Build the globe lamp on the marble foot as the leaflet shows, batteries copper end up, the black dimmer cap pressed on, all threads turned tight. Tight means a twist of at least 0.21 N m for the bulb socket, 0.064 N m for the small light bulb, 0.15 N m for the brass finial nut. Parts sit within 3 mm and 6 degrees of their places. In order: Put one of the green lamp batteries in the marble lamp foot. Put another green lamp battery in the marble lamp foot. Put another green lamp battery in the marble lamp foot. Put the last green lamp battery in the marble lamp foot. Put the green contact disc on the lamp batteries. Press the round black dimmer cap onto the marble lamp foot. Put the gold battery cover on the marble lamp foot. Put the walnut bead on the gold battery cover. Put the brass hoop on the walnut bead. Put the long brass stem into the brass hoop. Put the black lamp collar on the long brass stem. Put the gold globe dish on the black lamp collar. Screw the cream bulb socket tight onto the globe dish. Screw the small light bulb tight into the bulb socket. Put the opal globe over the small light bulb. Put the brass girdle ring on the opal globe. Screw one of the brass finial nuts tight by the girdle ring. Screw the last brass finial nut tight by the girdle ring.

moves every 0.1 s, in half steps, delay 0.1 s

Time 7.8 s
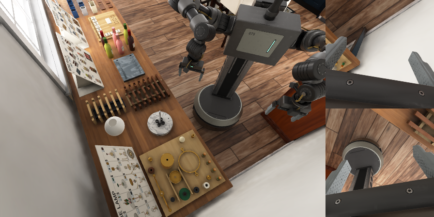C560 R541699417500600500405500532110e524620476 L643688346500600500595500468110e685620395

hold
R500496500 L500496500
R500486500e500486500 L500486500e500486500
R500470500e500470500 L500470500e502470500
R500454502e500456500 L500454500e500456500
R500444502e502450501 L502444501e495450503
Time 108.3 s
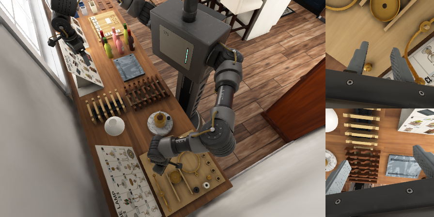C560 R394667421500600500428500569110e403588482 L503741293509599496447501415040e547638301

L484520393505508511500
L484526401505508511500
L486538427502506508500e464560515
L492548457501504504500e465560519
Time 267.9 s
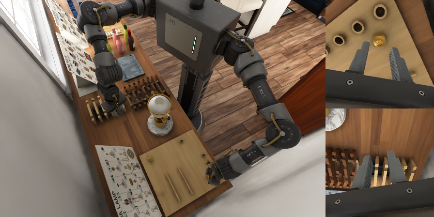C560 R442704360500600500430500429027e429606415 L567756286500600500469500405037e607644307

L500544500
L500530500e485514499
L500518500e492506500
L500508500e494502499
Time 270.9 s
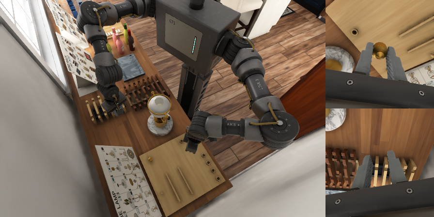C560 R442704360500600500430500429027e429606415 L536719318500600499469499405024e589625303

L438434575e408430512
L437434573e410432518
L436434573
L436432573e413432531
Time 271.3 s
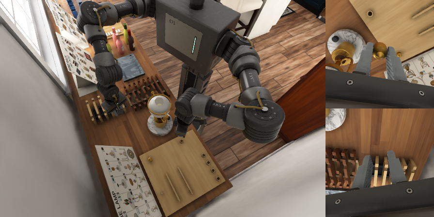C560 R442704360500600500430500429027e429606415 L522704334500600499469499405024e572613305

L437434573e417422541
L442438568e426428543
L451452559e439452537
L460470549e451474528
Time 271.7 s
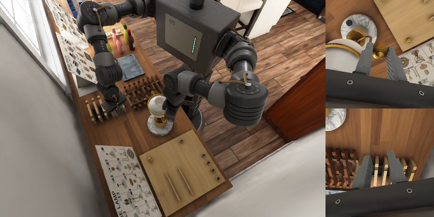C560 R442704360500600500430500429027e429606415 L511692348500600499469499405024e555599312

L476494528e467494516
L490510511
hold
hold
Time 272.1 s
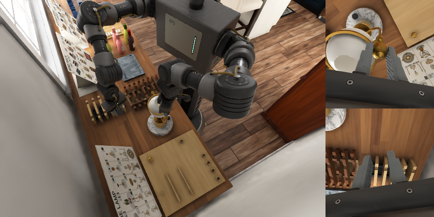C560 R442704361500600500430500429027e429606415 L506691353500600500469500405024e548596316

L500500500
hold
hold
hold
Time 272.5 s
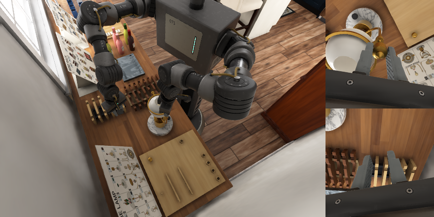C560 R442704361500600500430500429027e429606415 L506691353500600500469500405024e548597316

hold
hold
L500502500
L500504500
L500508500
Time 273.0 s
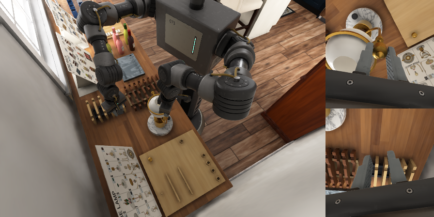C560 R442704360500600500430500429027e429606415 L506691353500600500469500405024e548597316

L500510500
L500510500
L500510500
L500510502
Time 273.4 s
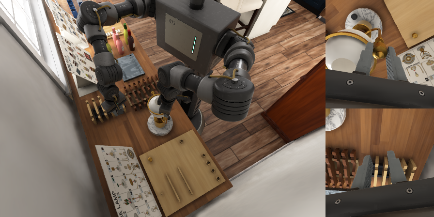C560 R442704360500600500430500429027e429606415 L506693353500600500469500405024e547598316

L500510502
L500508502
L500510500
L500510500
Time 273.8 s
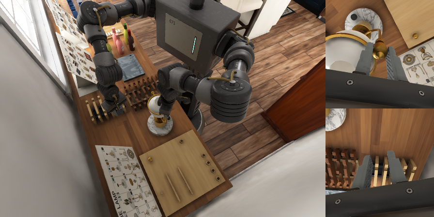C560 R442704360500600500430500429027e429606415 L506695353500600500469500405024e546600315

L500510500
L500508500
L500506500
L500504500
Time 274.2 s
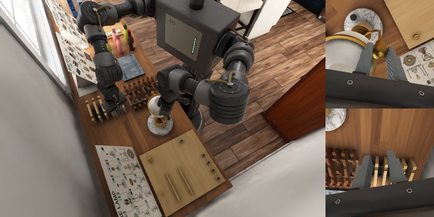C560 R442704360500600500430500429027e429606415 L506697353500600500469500405024e546602315

L500504500
L500506500
L500506500
L500508502
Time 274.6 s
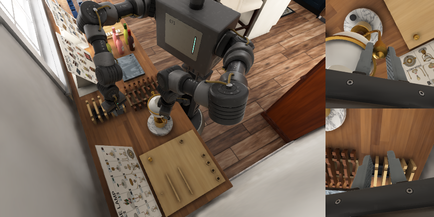C560 R442704360500600500430500429027e429606415 L506698353500600500469500405024e545603315

hold
hold
hold
L500504500500528500500
L500504500500560500500
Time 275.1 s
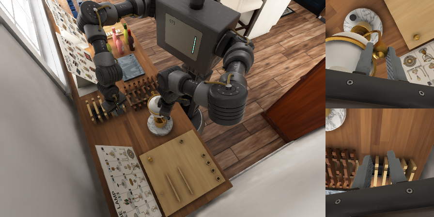C560 R442704360500600500430500429027e429606415 L506699353500600500469500405024e545603315

L500504500500590500500e497496503
L500504500500608500500
L500504500500620500500
L500504500500622500500
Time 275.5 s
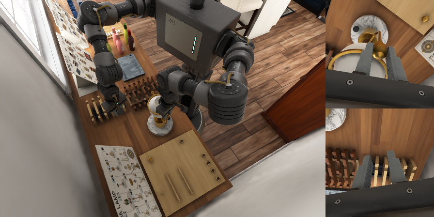C560 R442704361500600500430500429027e429606415 L506699353500600500425500434024e545602315

L500502500500622500500e497496503
L500502500500622500500
L500502500500622500500
L500502500500622500500e499498502
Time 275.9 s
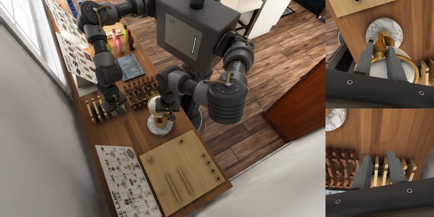C560 R442704361500600500430500429027e429606415 L506699353500600500401500512024e545602315

L500502500500622500500
L500502500500622500500
L500502500500620500500e499496502
L500502500500620500500
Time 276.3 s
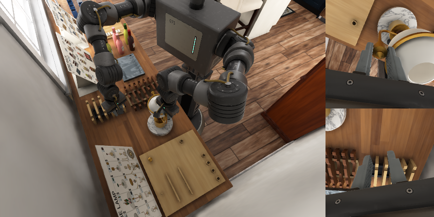C560 R442704361500600500430500429027e429606415 L506699353500600500442500581024e545602315

L500502500500622500500
L500502500500622500500
L500502500500622500500e497496503
L500502500500622500500
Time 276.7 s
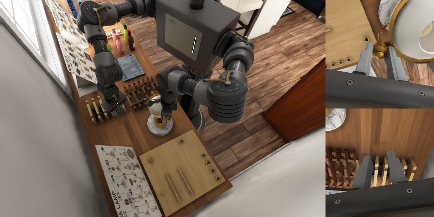C560 R442704361500600500430500429027e429606415 L506699353500600500520500598024e545601316

L500502500500620500500
L500502500500620500500e499496502
L500502500500620500500
L500502500500622500500
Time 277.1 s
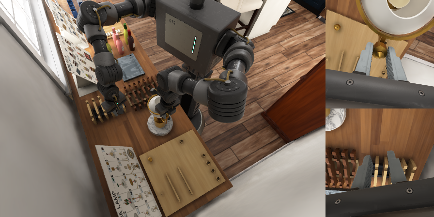C560 R442704361500600500430500429027e429606415 L506699353500600500586500551024e544600316

L500502500500622500500
L500500500500618500500e499496502
L500500500500602500500
L500500500500582500500
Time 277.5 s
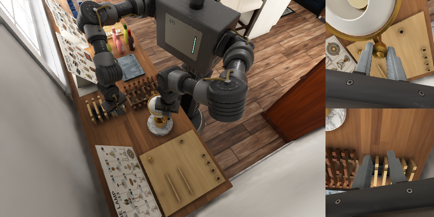C560 R442704360500600500430500429027e429606415 L506699353500600500596500471024e544600316

L500500500500548500500
hold
hold
hold
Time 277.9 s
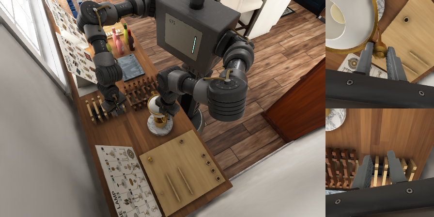C560 R442704360500600500430500429027e429606415 L506699353500600500578500437024e544600316

L500500500500500500510
L500500500500500500506
hold
hold
L500500502500488500500
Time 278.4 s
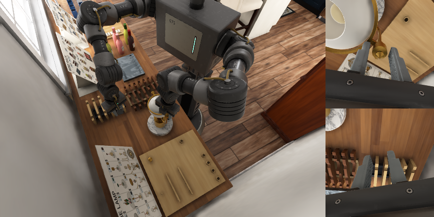C560 R442704360500600500430500429027e429606415 L506699353500600500578500437032e544600316

L500500502500466500500
L500500500500438500500e499498502
L500500500500410500500
L500500500500392500500
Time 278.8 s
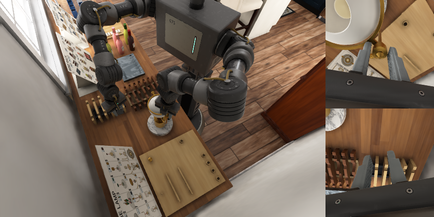C560 R442704360500600500430500429027e429606415 L506699353500600500590500456030e544600316

L500500500500384500500
L502500500500384500500e502498500
L502500500500382500500
L500500502500382500500
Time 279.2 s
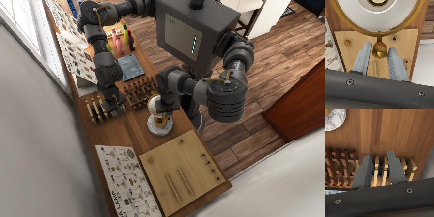C560 R442704360500600500430500429027e429606415 L506699353500600500598500520030e544600316

L500500502500382500500
L500500500500384500500e500500500
L500500500500384500500
L498498500500384500500
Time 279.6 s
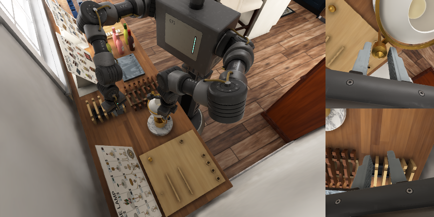C560 R442704360500600500430500429027e429606415 L506699353500600500544500590030e545601316

L500500502500384500500
L500500500500384500500e499500502
L500500500500382500500
L500498500500382500500
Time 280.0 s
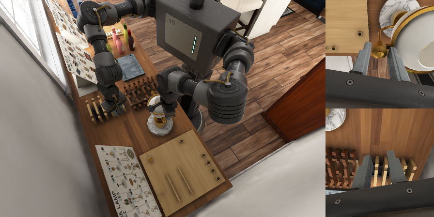C560 R442704360500600500430500429027e429606415 L506699353500600500476500597030e545602315

L500498502500384500500
L500500500500384498500e498500500
L500500500500384498500
L500500500500382500500
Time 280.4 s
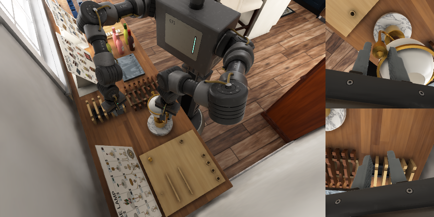C560 R442704360500600500430500429027e429606415 L506699353500600500409500541030e545602315

L500500500498382500500
L500500500500382500500e500500500
R500500500 L500500502500382500500
L500500502500382500500
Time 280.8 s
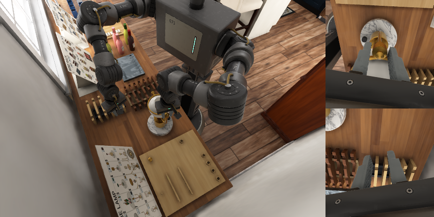C560 R442704360500600500430500429027e429606415 L506699353500600500407500462030e545603315

L500500502500384500500
L500500500500384500500e500500500
L500500500500384500500
L500498500500396500500
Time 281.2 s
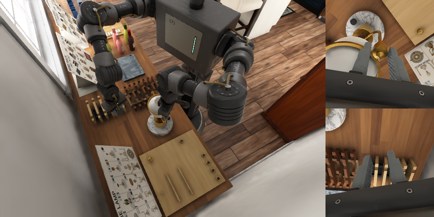C560 R442704360500600500430500429027e429606415 L506699353500600500464500407030e545603315

L500498500500416500500
L500500500500446500500
L500500500500474500500
L500500500
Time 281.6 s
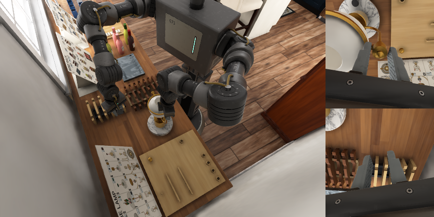C560 R442704360500600500430500429027e429606415 L506699353500600500521500402030e545604315

hold
L500500500500500500470
hold
hold
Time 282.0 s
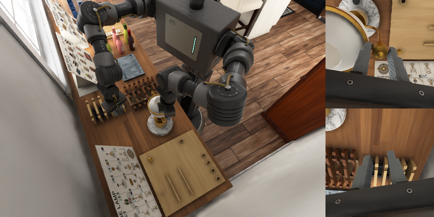C560 R442704360500600500430500429027e429606415 L506699353500600500525500403024e545604315

hold
L500500500500512500500e499494502
L500500500500534500500
L500500500500564500500
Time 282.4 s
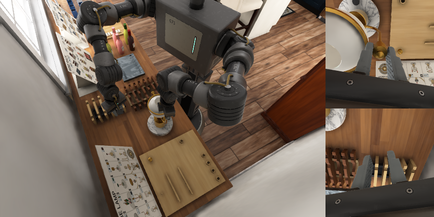C560 R442704360500600500430500429027e429606415 L506699353500600500520500402024e545604315

L500500500500592500500
L502500500502610500500e502496501
L502500500500614500500
L502500500500616500500
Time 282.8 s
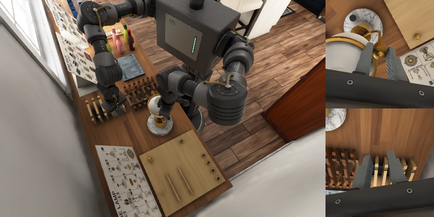C560 R442704360500600500430500429027e429606415 L506699353500600500457500410024e545603315

L500500500500616498500
L500500500500618500500e499494502
L500500500500616500500
L500500500500618500500
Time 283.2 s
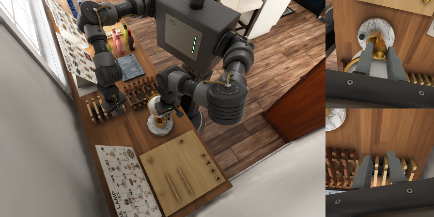C560 R442704360500600500430500429027e429606415 L506699353500600500405500468024e545603315

L500500500500616500500
L500500500500616500500e499494502
L500500500500618500500
L500500500500618500500
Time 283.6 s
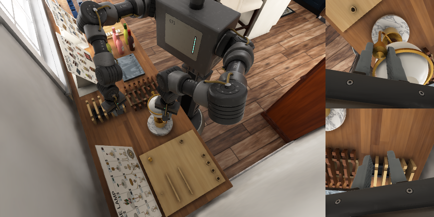C560 R442704360500600500430500429027e429606415 L506699353500600500411500546024e545602315

L500500500500616500500e499496502
L500500500500616500500
L500500500500618500500
L500500500500618500500e499498502
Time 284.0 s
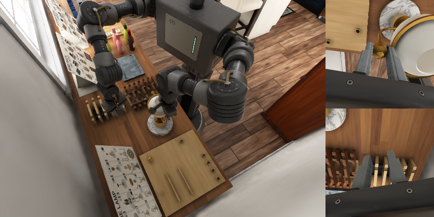C560 R442704360500600500430500429027e429606415 L506699353500600500472500596024e545601316

L500500500500616500500
L500500500500616500500
L500500500500618500500e499494502
L500500500500618500500
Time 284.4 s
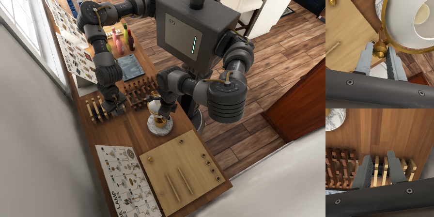C560 R442704360500600500430500429027e429606415 L506699353500600500549500587024e544601316

L500500502500618500500
L500500502500618500500
L500500500500618500500e500496502
L500500500500616500500
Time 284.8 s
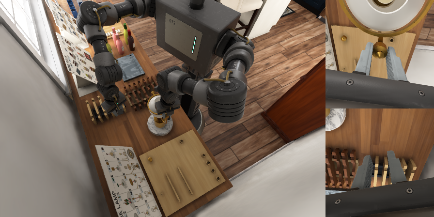C560 R442704360500600500430500429027e429606415 L506699353500600500597500524024e544601316

L500500502500616500500
L500500502500604500500e499496502
L500500500500586500500
L500500502500556500500
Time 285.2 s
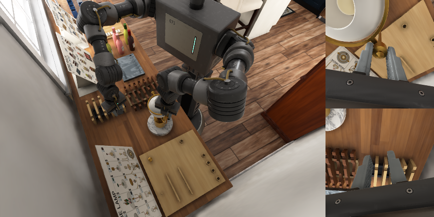C560 R442704360500600500430500429027e429606415 L506699353500600500588500452024e544600316

hold
hold
hold
L500500500500500500510
L500500500500500500506
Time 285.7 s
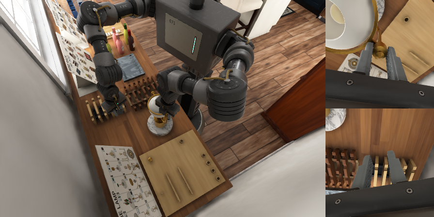C560 R442704360500600500430500429027e429606415 L506699353500600500578500437024e544600316

hold
hold
L500500500500496500500
L500500500500478500500
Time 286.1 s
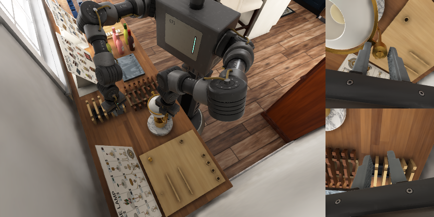C560 R442704360500600500430500429027e429606415 L506699353500600500578500437030e544600316

L500500502500454500500
L500500502500422500500
L502500500500398500500e500498500
L502500500500386500500
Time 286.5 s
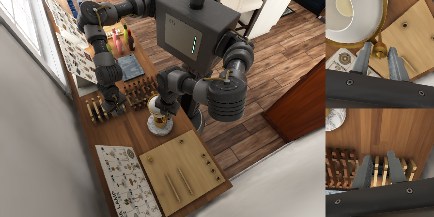C560 R442704360500600500430500429027e429606415 L506699353500600500593500462030e544600316

L500498500500386500500
L500500500500384500500
L500500500500382500500e502500500
L500500500500382500500
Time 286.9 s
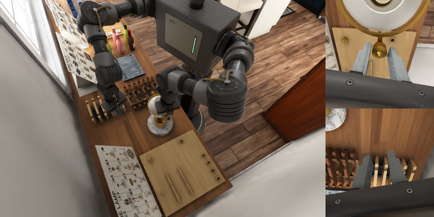C560 R442704360500600500430500429027e429606415 L506699353500600500592500539030e544601316

L500498502500382500500
L500500502500384500500
L500500500500384500500e500500500
L500500500500384500500
